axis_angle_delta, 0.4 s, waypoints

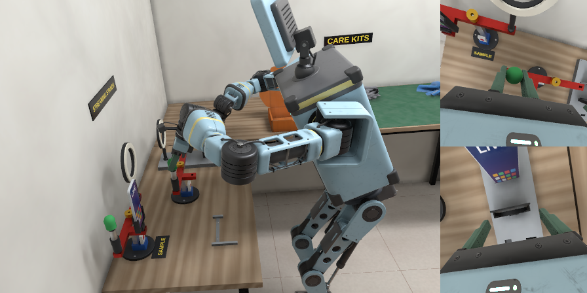R 484 -315 894, 43 0 -90, 0 -100 0, 104. L 579 138 1048, 47 -1 -88, 0 -100 1, 30. Base. Camera 342 1261 1703, 5 -88 -47, -100 -1 -9

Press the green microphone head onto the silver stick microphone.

right position: 0.1 0.0 0.0; rotation: -0.10 1.00 0.01 0.1
left position: 0.0 0.1 -1.4; rotation: 0.53 0.84 -0.12 0.8; gripper: 0.0
base: 0.0 0.0 0.0
